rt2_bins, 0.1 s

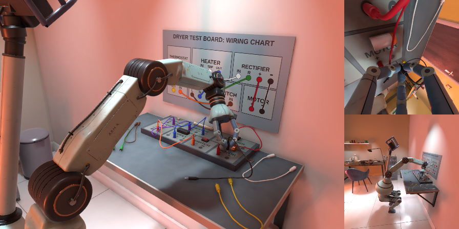R 518 -173 80, -38 -55 -74, -43 -60 67, 8, tips 0 -11 144, 11 6 146, -11 6 146. Base. Camera -222 -545 505, 71 61 -36, 66 -76 1

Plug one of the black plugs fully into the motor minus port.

0 128 128 126 129 131 127 255 128 128 128 128 128 128 128 128 128 128 128 128
